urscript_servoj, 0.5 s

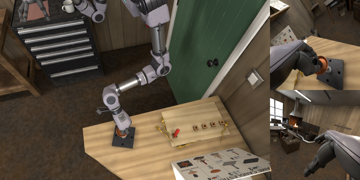R joints 17 5 135 38 -90 12, 503 -147 539, 22 52 -83, 88 26 40, 96, tips 15 -12 123, 26 105 124, 5 106 125, -16 106 122, -40 102 103. L joints -13 13 95 -24 -90 103, 302 454 163, 0 0 -100, 16 -99 0, 20, tips 15 -29 124, 22 -64 125, 5 -64 124, -11 -40 62, -27 -37 57. Torso joints 754. Base. Camera 354 775 1100, -21 -48 -85, -91 42 -1
servoj([0.2967, 0.0857, 2.3568, 0.6663, -1.5728, 0.2071]) # right
rq_move(0) # right
set_thumb([0.015, -0.012, 0.123]) # right
set_index([0.026, 0.105, 0.124]) # right
set_middle([0.005, 0.106, 0.125]) # right
set_ring([-0.016, 0.106, 0.122]) # right
set_little([-0.040, 0.102, 0.103]) # right
servoj([-0.2195, 0.2199, 1.6583, -0.4158, -1.5728, 1.7918]) # left
rq_move(201) # left
set_thumb([0.015, -0.029, 0.124]) # left
set_index([0.022, -0.064, 0.125]) # left
set_middle([0.005, -0.064, 0.124]) # left
set_ring([-0.011, -0.040, 0.062]) # left
set_little([-0.027, -0.037, 0.057]) # left
set_torso([0.754])
set_base([0.000, 0.000, 0.0000])

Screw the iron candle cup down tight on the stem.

servoj([0.2971, 0.0845, 2.3564, 0.6651, -1.5730, 0.2063]) # right
servoj([-0.5331, 0.4533, 1.8235, -0.1750, -0.8652, 1.0590]) # left
rq_move(238) # left
set_thumb([0.016, -0.038, 0.122]) # left
set_index([0.022, -0.058, 0.124]) # left
set_middle([0.005, -0.059, 0.124]) # left
set_ring([-0.011, -0.041, 0.056]) # left
set_little([-0.027, -0.038, 0.053]) # left
